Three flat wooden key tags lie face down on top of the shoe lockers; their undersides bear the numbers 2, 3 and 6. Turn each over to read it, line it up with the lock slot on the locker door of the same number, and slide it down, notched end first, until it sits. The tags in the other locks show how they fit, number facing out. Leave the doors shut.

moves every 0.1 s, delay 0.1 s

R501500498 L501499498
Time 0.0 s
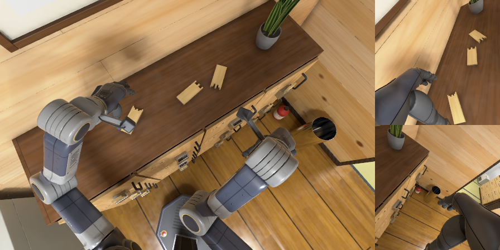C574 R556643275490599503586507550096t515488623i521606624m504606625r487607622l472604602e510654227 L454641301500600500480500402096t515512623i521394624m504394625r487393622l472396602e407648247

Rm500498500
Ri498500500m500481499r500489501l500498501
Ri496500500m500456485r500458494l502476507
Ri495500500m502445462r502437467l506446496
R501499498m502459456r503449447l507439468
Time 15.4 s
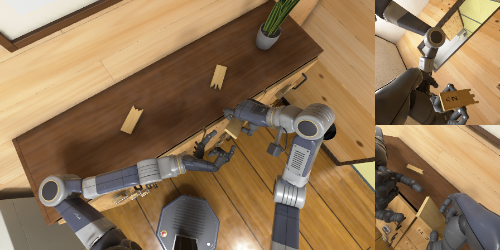C574 R540656294483599495422490562026t517519607i517575607m506545563r490543556l478541551e584671241 L528650278563490577422491562037t515489624i515417625m506457574r490460566l478461559e402667241

hold
hold
R501499498 L504499501501500501500
L507499505502500501500
L511499508502500500500
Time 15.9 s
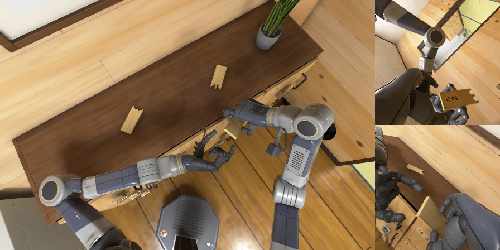C574 R540656294484599495422490562026t517519607i517575607m506545563r490543556l478541551e584671241 L528650279563490577422490562037t515489624i515417625m506457574r490460566l478461559e402666242

L513499511502500500500
L512499510502501501500
L510499507
L506499504501500500500
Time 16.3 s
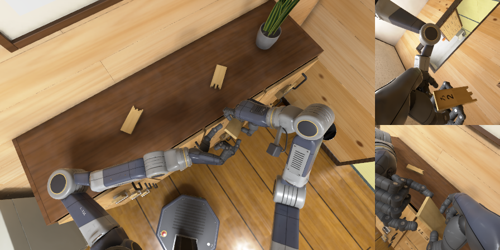C574 R540656294483599495422490562026t517519607i517575607m506545563r490543556l478541551e584671241 L533650284564488576423488562037t515489624i515417625m506457574r490460566l478461559e407668247

L503498502
hold
L501499498
hold
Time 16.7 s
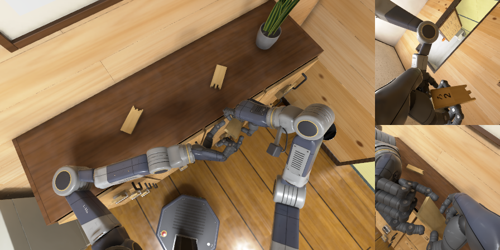C574 R540656293483599495422490562026t517519607i517575607m506545563r490543556l478541551e584671241 L535649286564487576423487562037t515489624i515417625m506457574r490460566l478461559e409669248

hold
Lt500494500i500505500
hold
Li500505500
Lt500496500i500505500
Lt500497500i500505500
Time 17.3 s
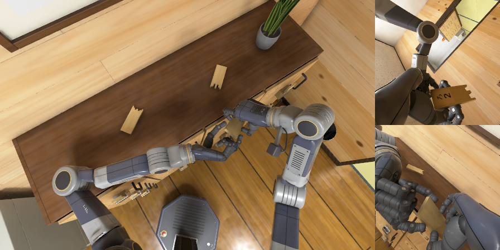C574 R540656294483598495422490562026t517519607i517575607m506545563r490543556l478541551e584671241 L535649286564487576423487562030t515484624i515422625m506457574r490460566l478461559e409669248

Lt500497500i500505500
Rt500505498i500496499 Lt500496500i500499500
Lt501496499i501504499m500500499
Lt501491498i501510498m500500497r500500497l501500498
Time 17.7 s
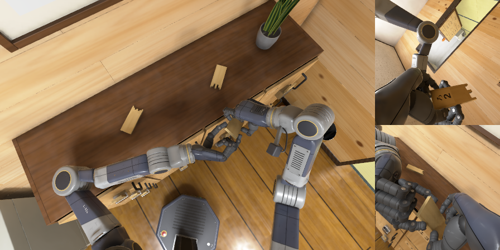C574 R540656294483599495422490562025t517519607i517574607m506545563r490543556l478541551e584671241 L535649286564487576423487562027t515482625i515424625m506457574r490460566l478461559e409669248

Lt501487497i501516497
Lt501487498i501514498m500500497r500500497l501500497
Lt501486498i501514498m500500497r500500497l501500497
Lm500500497r500500497
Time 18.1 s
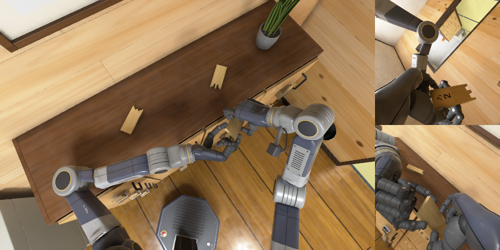C574 R540656294483599495422490562025t517520606i516575607m506545563r490543556l478541551e584671241 L535649286564487576423487562025t515481624i515426625m506456571r490460563l479461557e409669248

Lm500500497r500500497l500500498
Lm500500497r500500497l500500498
Rt500502500i500498500
Rt500500501i500499500 Lm500500497r500499497l500499498
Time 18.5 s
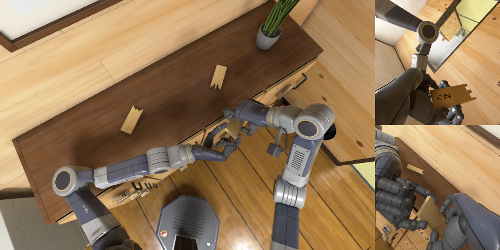C574 R540656294484599495422490562025t517520606i516575607m506545563r490543556l478541551e584671241 L535649286564487576423487562024t515481624i515426625m506456567r490460560l479461554e409669248

Rt499499500i500501500
Rt498497501i500503500
Rt499496502i499505502 Lm500499498r500499499l500499499
Rt500496503i499504503m500500501r500500501l500500501
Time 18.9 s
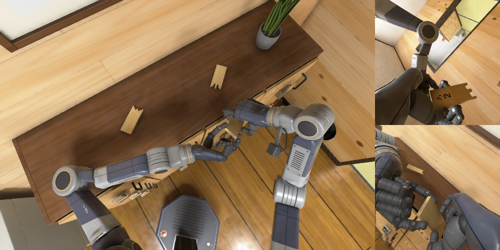C574 R540656294484599495422490562027t516518607i516576608m506545563r490543556l478541551e584671241 L535649286564488576423487562024t515480624i515426625m506456565r490460557l479460552e409669248

Rt500497502m500499505r500500503
Rm500499506r500499504l501498505 Lt500487497r499498499l500499499
R501495499m500500506r500498507l500499503 L498500495e496496498
R502487499t500499500m500500506r500499504l501497504e507486500 L494501490e492495494
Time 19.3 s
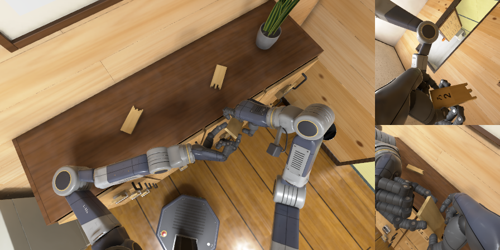C574 R540656294483599495422490562033t515514610i515580611m506544567r490542558l478541553e584671241 L535649286564487576423487562025t515481624i515426625m506455563r490458556l478459551e409669248

R502482500502501500500m500500505r500501503l501498503e511483499 L492507484496499502500e490488492
R503482502506504501500r500500502l501499503 L494516481490498505500e491490494
R504491502510507502500m500500502r500499503 L498522483485498507500e498501499
R505506502513509503500 L503524488483497508500e508506506
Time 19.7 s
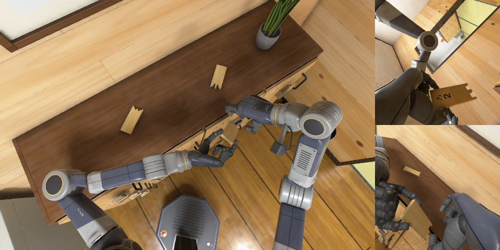C574 R541650295483599499424487564034t516513610i515580611m506544573r490541564l479538558e587666241 L532654281563495578422489562025t515481624i515426625m506455563r490457556l478458551e405664245

R510513500513512504500l500501501 L507525492483497508500e509503509
R516507494511514505500 L508525493483497508500
R522498487508515505500 L507525492483497508500
R528489481505516505500l500500501 L506524492483497508500
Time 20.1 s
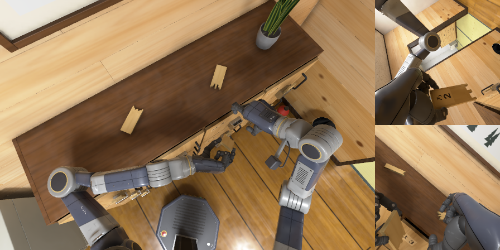C574 R545653296479596521437471572034t516513610i515580611m506544574r490540566l479539559e592678236 L533666277558523578421496561025t515481624i515426625m506455563r490457556l478458551e408666248

R532481477503517504500 L505524492483497508500
R535476475501517504500 L505524492483496508500
R537473474499517505500e531481485 L504523493483495508500e513493510
R538473474498517505500e543473475 L503522493484494507500e512493509
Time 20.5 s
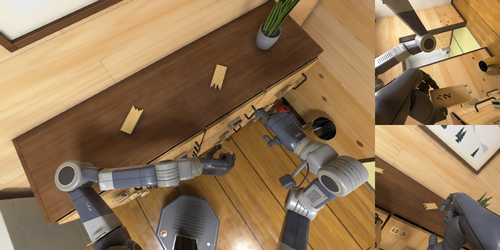C574 R559645288479593531460463584034t516513610i515580611m506544574r490540566l478539560e599680231 L536678274550549571417503556025t515481624i515426625m506455563r490457556l478458551e413665252

R535476476499515504500e540473472 L501521492485492507500
R526481481499511504500e528479477 L498520493485490507500
R515488488499507502500e517485484 L494517493487488506500
R505495495 L491513493489486505500
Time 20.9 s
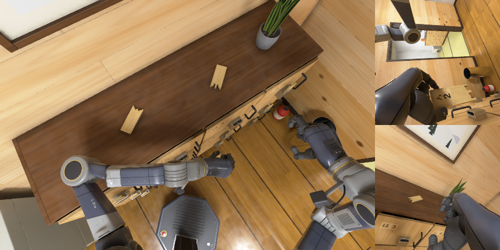C574 R574635278480592534482462591034t516513610i515580611m506544574r490540566l478539560e616669221 L536688271536570562411506545025t515481624i515426625m506455563r490457556l478458551e418662256

R499498499500500500500 L488509494491484504500
L485506494494483504500
L484502494497482503500
L484499494499482503500
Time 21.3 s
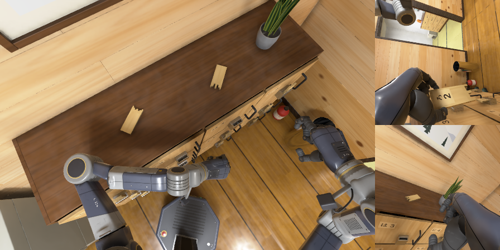C574 R576634278480592534485462591034t516513610i515580611m506544574r490540566l478539560e617667219 L530694269517580558403505522025t515481624i515426625m506455563r490457556l478458551e420661257

L483496495501481503500
L481494495502481502500
L480492495503481502500e511483505
L480492496504482503500
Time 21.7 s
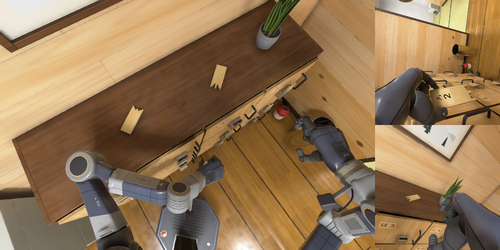C574 R576634277480592534485462591034t516513610i515580611m506544574r490540566l478539560e617667219 L522692267497580560400502494025t515481624i515426625m506455563r490457556l478458551e423658259

L481491497505482503500
L481491497505481502500e519479506
L480491497504481502500e518473503
L480491496504482503500
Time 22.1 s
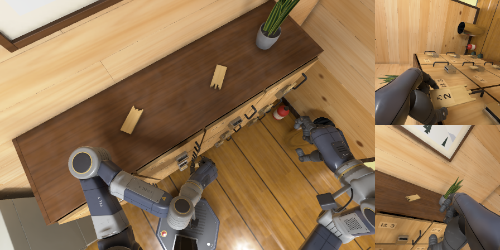C574 R576634278480592534484462591034t516513610i515580611m506544574r490540566l478539560e617667219 L513689266478576562406500466025t515481624i515426625m506455563r490457556l478458551e430649262

L483492496504484503500
L487494497503487502500e516484501
L491496499502492501500e508485498
L495498499501497501500
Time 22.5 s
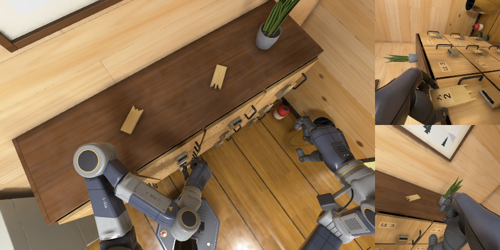C574 R576634277480592534485462591034t516513610i515580611m506544574r490540566l478539560e617667219 L505685265461571558417500444025t515481624i515426625m506455563r490457556l478458551e437641263

hold
hold
hold
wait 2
R498499498 L499500499
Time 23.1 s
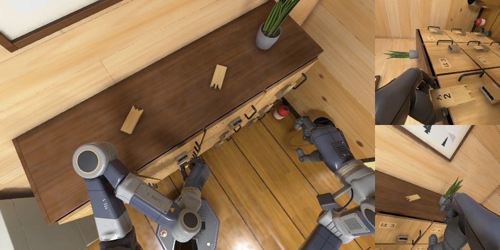C574 R576634278480592534484462591034t516513610i515580611m506544574r490540566l478539560e617667219 L504685265459571558418500442025t515481624i515426625m506455563r490457556l478458551e438639262

L498500499
hold
hold
hold
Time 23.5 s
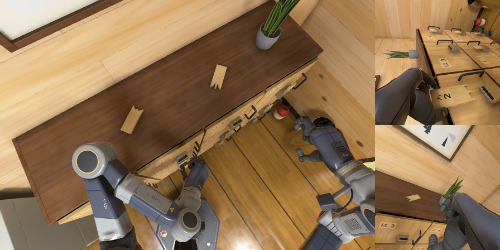C574 R575634277480592534484462591034t516513610i515580611m506544574r490540566l478539560e617667219 L503685265459571558418499442025t515481624i515426625m506455563r490457556l478458551e438639262

R499500499 L500500499
R499504499e500505500 L500505499t499487498i502515497e500505500
R499512499e500513500 L499513499e499513500
R499520499e500521500 L499520498e500519500
R499525499e499526500 L499524499e500522500
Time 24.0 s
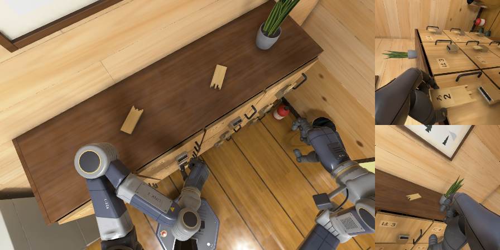C574 R575638277480592534484462591034t516513610i515580611m506544574r490540566l478539560e617670219 L503689265459570558418500442025t513481624i515426625m506455563r490457556l478458551e438641262

R499522499e499523500 L499522499t502486498i502514497e500522500
R499517498e500518500 L499518499e499519500
R499516498e500517500 L499516498e499517500
R499515498e500517501 L499515498e499517500
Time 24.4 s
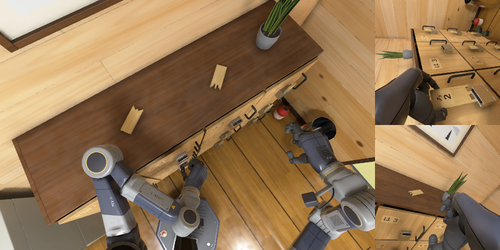C574 R575647278480592534485462591034t516513610i515580611m506544574r490540566l478539560e617680219 L503699265459571558418499442025t513481624i516427625m506455563r490457556l478458551e438651262

R499511499e500512502 L499511499e498515499
R499504499e500505502 Le498509498
L499500499
Lt503486497i501513497
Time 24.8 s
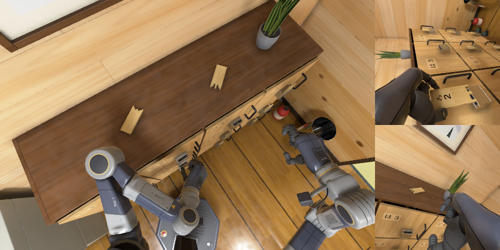C574 R575651278480592534485462591034t516513610i515580611m506544574r490540566l478539560e617685219 L503702265459571558418499442025t513481624i516427625m506455563r490457556l478458551e438656262

hold
hold
L497501503
L494503508
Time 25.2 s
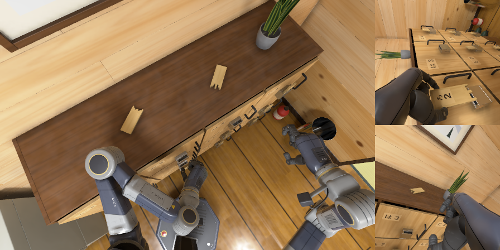C574 R575651277480592534485462591034t516513610i515580611m506544574r490540566l478539560e617684219 L503702265459570558418500442025t515481624i516426625m506455563r490457556l478458551e438656262

L490504513
L487506517500499500500
L487508517
L490508513500500499500
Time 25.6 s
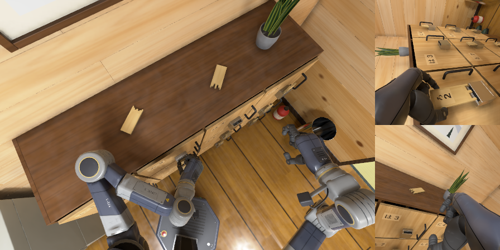C574 R575651278480592534484462591034t516513610i515580611m506544574r490540566l478539560e617684219 L499705272458570557419499441025t515481624i516426625m506455563r490457556l478458551e430659260

L494507507
L498506502
L500503499
hold
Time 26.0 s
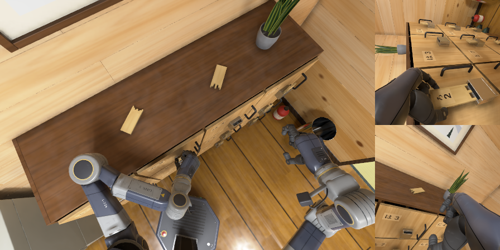C574 R575651277480592534484462591034t516513610i515580611m506544574r490540566l478539560e617684219 L497708275459571557419500442025t515481624i516426625m506455563r490457556l478458551e424661258

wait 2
L499500499
L500501499
L500502500
L500502500
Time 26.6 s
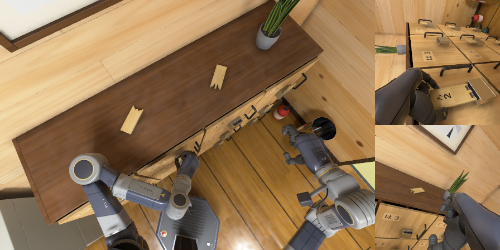C574 R575651277480592534484462591034t516513610i515580611m506544574r490540566l478539560e617684219 L497708275459571557419500442025t515481624i516426625m506455563r490457556l478458551e424662258

hold
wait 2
L499500499
L499501499
L499502499
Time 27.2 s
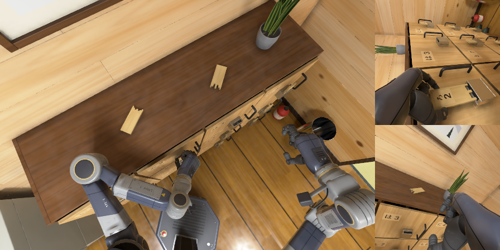C574 R575651277480592534484462591034t516513610i515580611m506544574r490540566l478539560e617684219 L497709275459571557419500442025t515481624i516426625m506455563r490457556l478458551e424662258

L499502499
L499502499
L500503499
L500503499
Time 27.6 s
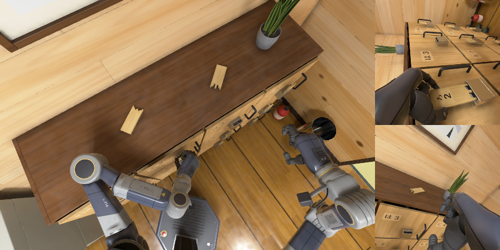C574 R575651278480592534484462591034t516513610i515580611m506544574r490540566l478539560e617684219 L497710275459571557419500442025t515481624i516426625m506455563r490457556l478458551e424663258

L499503499
L499503499
L500502499e500498500
L500501499
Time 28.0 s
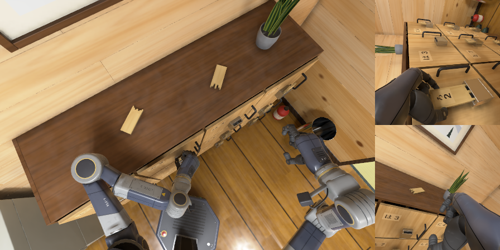C574 R575651277480592534484462591034t516513610i515580611m506544574r490540566l478539560e617684219 L497712275459571557419500442025t515481624i516426625m506455563r490457556l478458551e424664258

hold
hold
L499502498
L499506498
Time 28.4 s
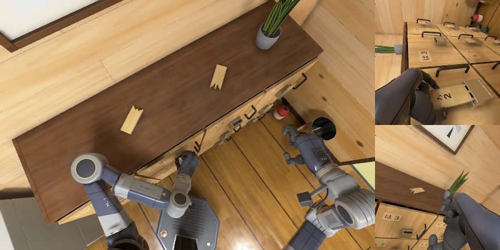C574 R575651277480592534484462591034t516513610i515580611m506544574r490540566l478539560e617684219 L497712275459571557419500442025t515481624i516426625m506455563r490457556l478458551e424663258

L500510498
L500513498
L500514499501499501500
L500514499
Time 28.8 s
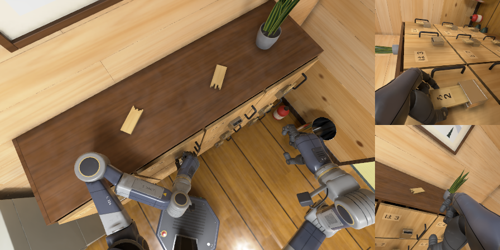C574 R575651277480592534484462591034t516513610i515580611m506544574r490540566l478539560e617684219 L497717275459571557419500442025t515481624i516426625m506455563r490457556l478458551e425665259

L500512498501500500500
L499509498
L499506499
L499504499
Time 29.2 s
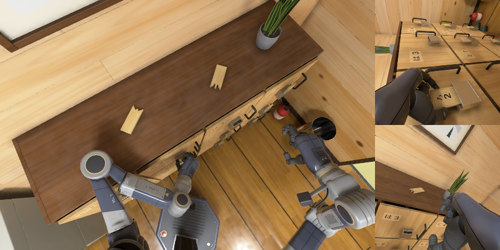C574 R575651278480592534485462591034t516513610i515580611m506544574r490540566l478539560e617684219 L497722275458570558419500441025t515481624i516426625m506455563r490457556l478458551e427669260

hold
hold
L500501499
hold
Lt501489499i501510499
